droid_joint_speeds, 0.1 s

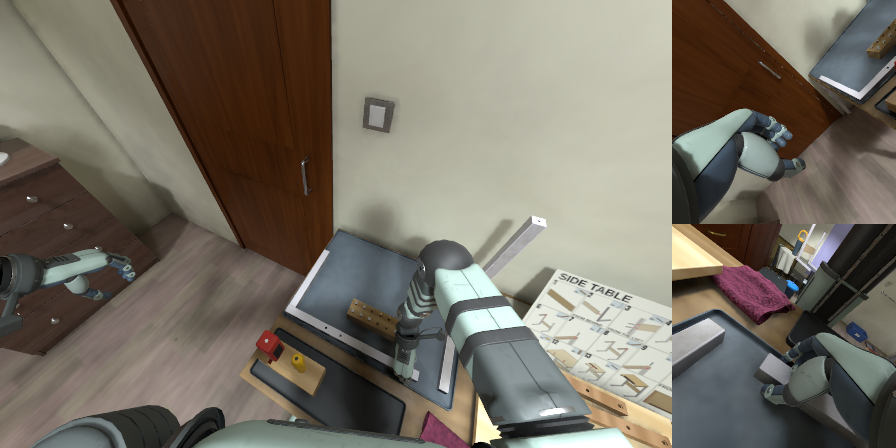R joints 87 -10 -7 89 -15 -37 -139, 270 -198 20, -11 -28 -95, -93 38 -1, 22, tips 13 15 105, 13 63 106, 5 37 63, -8 34 56. L joints 99 114 115 119 83 -21 -99, 298 466 406, 2 0 -100, -94 34 -1, 30, tips 12 -18 105, 18 -61 106, 3 -60 106, -10 -62 103. Torso joints 829. Base. Head 6 48. Camera 132 10 821, 67 6 -74, 10 -100 0

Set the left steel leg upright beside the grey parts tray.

[0.00, 0.00, 0.00, 0.00, 0.00, 0.00, 0.00, 0.81, 0.000, 0.029, 0.000, 0.001, -0.036, 0.000, 0.000, 0.000, 0.000, 0.000, 0.000, 0.000, 0.00, 0.00, 0.00, 0.00, 0.00, 0.00, 0.00, 0.63, 0.000, 0.000, 0.000, 0.000, 0.000, 0.000, 0.000, 0.000, 0.000, 0.000, 0.000, 0.000, 0.000, 0.000, 0.000, 0.00, 0.00, 0.00]
